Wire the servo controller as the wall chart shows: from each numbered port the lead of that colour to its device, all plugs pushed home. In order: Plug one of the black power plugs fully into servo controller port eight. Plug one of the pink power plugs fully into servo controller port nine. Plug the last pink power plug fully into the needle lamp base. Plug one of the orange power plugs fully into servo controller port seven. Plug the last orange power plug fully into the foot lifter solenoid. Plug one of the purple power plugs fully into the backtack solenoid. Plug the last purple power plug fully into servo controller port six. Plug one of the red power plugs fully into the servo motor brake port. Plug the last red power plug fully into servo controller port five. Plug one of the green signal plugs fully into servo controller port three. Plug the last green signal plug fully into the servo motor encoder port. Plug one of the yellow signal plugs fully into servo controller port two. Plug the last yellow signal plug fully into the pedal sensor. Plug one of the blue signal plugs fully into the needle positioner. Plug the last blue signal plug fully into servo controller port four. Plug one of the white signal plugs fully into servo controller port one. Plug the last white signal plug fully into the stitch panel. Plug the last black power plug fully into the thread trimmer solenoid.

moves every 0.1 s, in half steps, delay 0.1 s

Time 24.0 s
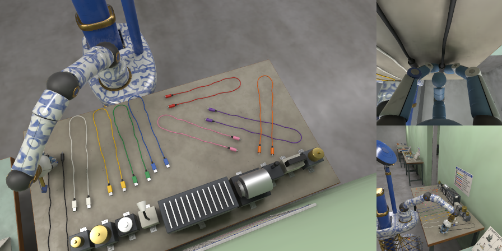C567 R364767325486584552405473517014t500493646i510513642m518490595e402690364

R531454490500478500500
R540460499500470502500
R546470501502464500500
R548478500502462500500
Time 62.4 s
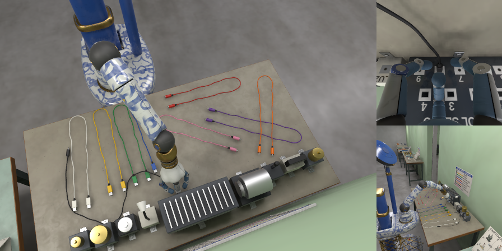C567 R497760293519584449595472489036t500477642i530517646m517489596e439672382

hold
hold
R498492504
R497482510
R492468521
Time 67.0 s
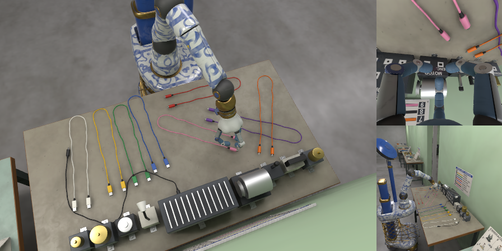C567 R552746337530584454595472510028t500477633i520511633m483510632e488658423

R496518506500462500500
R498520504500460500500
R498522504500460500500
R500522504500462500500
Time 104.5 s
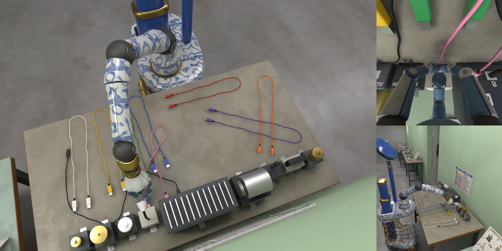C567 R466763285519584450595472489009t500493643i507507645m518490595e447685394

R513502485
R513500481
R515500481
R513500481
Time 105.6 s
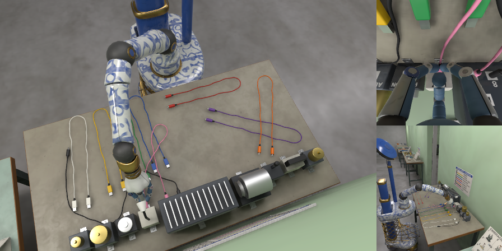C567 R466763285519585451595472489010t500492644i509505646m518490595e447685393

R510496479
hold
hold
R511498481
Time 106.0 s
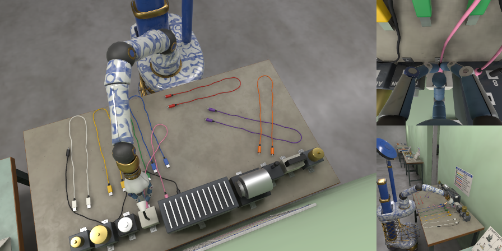C567 R466762284519585451595472489012t500492644i512505647m518490595e448686393

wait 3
Rt500482500i512507499
Rt500481500i511508498
Rt500481500i509511498
Rt500492498i513512499
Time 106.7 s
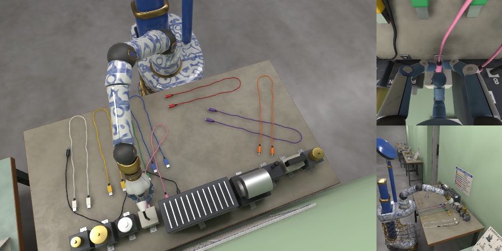C567 R467762282520584450595472490025t500479643i519508645m518490595e448686392

Rt500503499i510507502
Rt500507499i506503502
Rt500507500
Ri499499501
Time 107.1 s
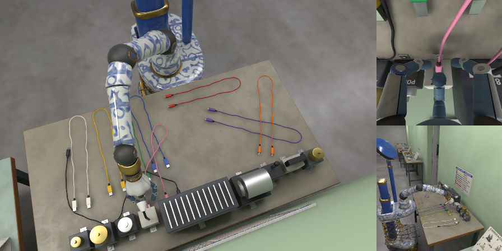C567 R467762282520584449595471490037t500476642i530518646m518490595e448687392

hold
hold
R500490504
R497480510
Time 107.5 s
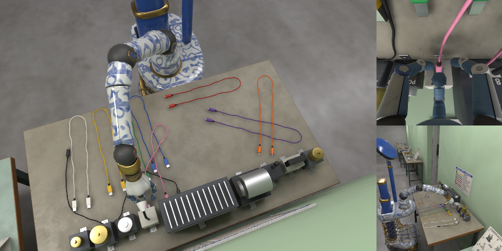C567 R467762282520584449595471490034t500480642i529517647m518490595e448686392

R494464521
R488452533
R482446550
R476448560
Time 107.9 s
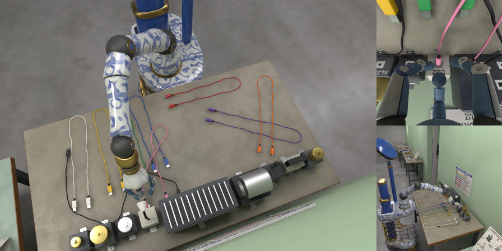C567 R465754287520584449595471490034t500480642i529517647m518490595e447681397

R478458560
R480472554
R487486539
R492496523
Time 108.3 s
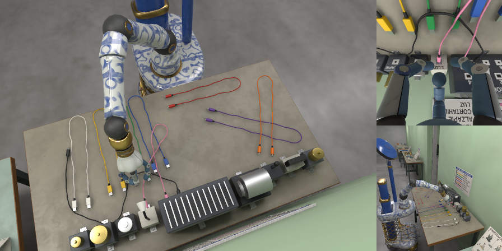C567 R461746299520584449595471490034t500480642i529517647m518490595e446672409

hold
R498500502
hold
hold
R506508477
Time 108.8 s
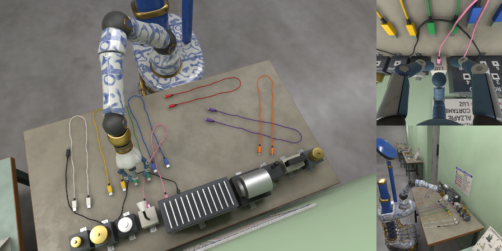C567 R460746301520584449595471490034t500480642i529517647m518490595e445670411

R513518455
R516532445
R516538449
R515544455
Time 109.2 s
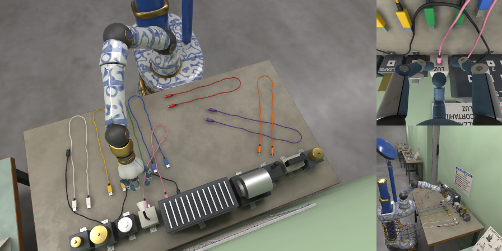C567 R463750292520584450595471490034t500480642i529517647m518490595e446676404

R513546463
R508540475
R505532486
R502518494
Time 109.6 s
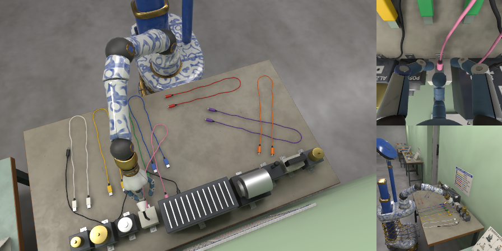C567 R465760285520584450595471490034t500480642i529517647m518490595e447683395

hold
hold
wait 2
R502504500
R502508500
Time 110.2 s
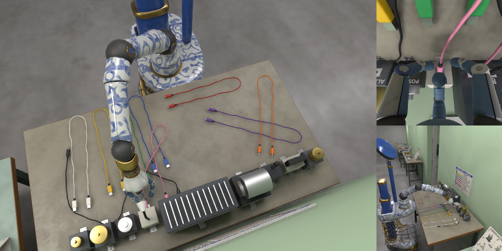C567 R465761285520584449595471490034t500480642i529517647m518490595e447684394

hold
hold
hold
Rt500516499i486492501
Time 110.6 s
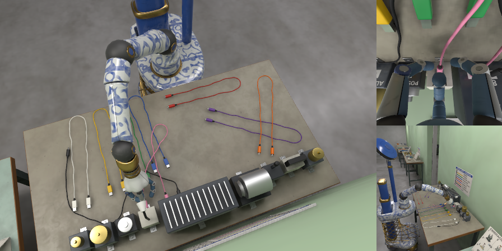C567 R465762285520584449595471490034t500480642i529517647m518490595e447684394

Ri483490498
Ri482489497
Rt500505500i481489493
R500500500t500508495i482489492
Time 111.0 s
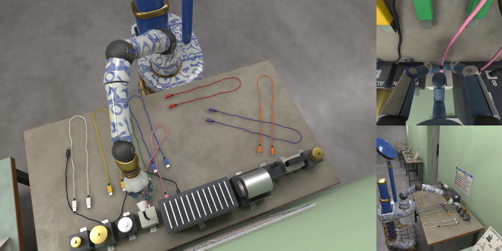C567 R465762285520584449595471490013t500493642i514508646m518490595e447684394

Rt500510492i481488490
Rt500510492i481486487
Rt500511492i481485485
Rt500513490
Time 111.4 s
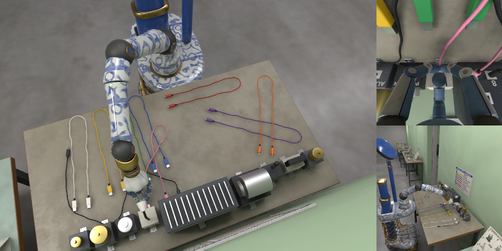C567 R465762285520584450595471490009t500492642i507506645m518490595e447684394

Rt500515489
Rt500517488
hold
hold
R504496494
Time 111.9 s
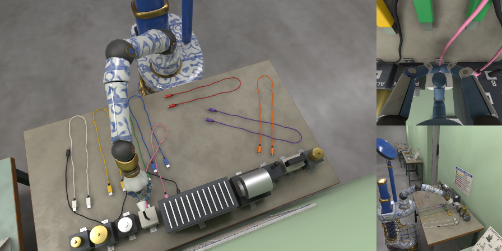C567 R465762285520584450595471490009t500493642i507507645m518490595e447684394

R505494492
R509496489
R511498485
R513498483
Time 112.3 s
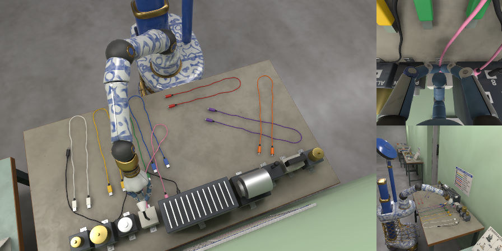C567 R465762285520584450595472489009t500493642i507507645m518490595e447684394

R513498483t500506498
R511500487t500510495
R511500485t500515490
Rt500518488
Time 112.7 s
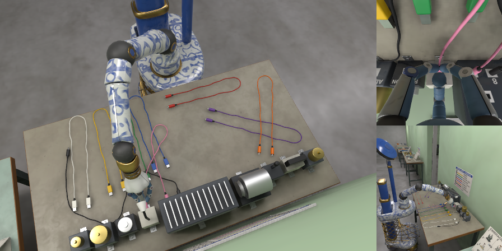C567 R466761284519584450595472489010t500491643i507505645m518490595e448685393

Rt500520486
Rt500522485
hold
hold
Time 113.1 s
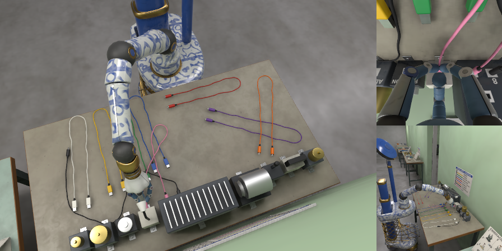C567 R466761284519585450595472489009t500492643i507505645m518490595e448685393

Rt500482500i511506499
Rt500481500i512506499
R509504489t500481500i512507498
Rt500483498i514509500
Rt500500498i514508502
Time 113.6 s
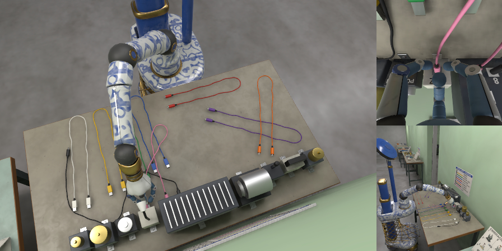C567 R468761282520584450595472490025t500476643i515509643m518490595e449686392

Rt500508500i510506504
Rt500512500i504502503
hold
Rt500503500
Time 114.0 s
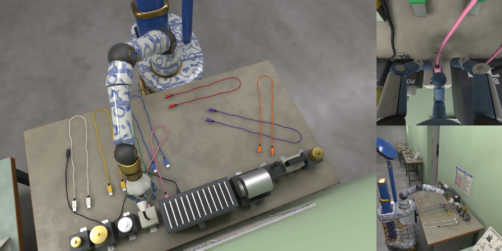C567 R468762282520584449595471490036t500477642i530517646m518490595e448686392

hold
hold
R498490504
R497480508
R494464521
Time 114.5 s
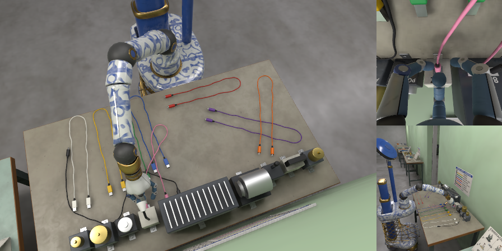C567 R467761282520584449595471490034t500480642i529517646m518490595e448685393

R488452533
R482446550
R478450558
R478460560
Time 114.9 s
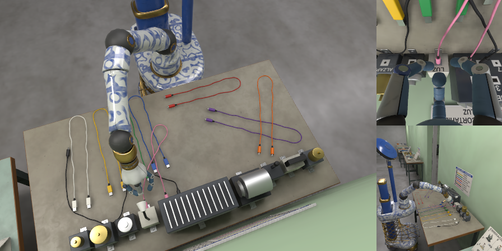C567 R464750291520584449595471490034t500480642i529517646m518490595e447678400

R482474554
R487488537
R492496521
R497500508
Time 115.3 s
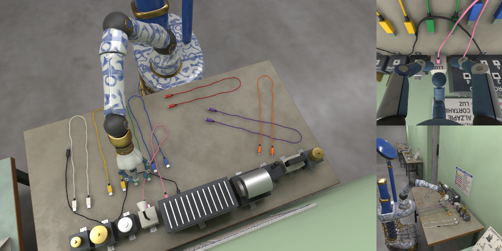C567 R461745300520584449595471490034t500480642i529517646m518490595e446671411

hold
hold
hold
R519496515500504500500t500500491i489493486m478513529
R540494529500506500500t500497491i491495486m466519535
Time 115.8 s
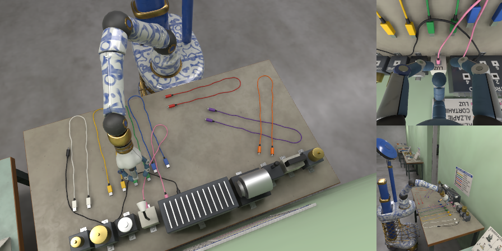C567 R460745301520584449595471490034t500480642i529517646m518490595e446670411

R569496537500510500500
R587500538500514500500i500500497m478513514
R597502539500514502500
R599504539500514500500
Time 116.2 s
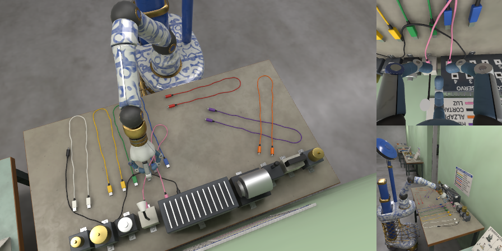C567 R473745308516584448594471483026t500477633i520512633m486508630e455663417

R601506535502514500500
R601506533502514500500
R601506533500514500500
R601506535500516500500
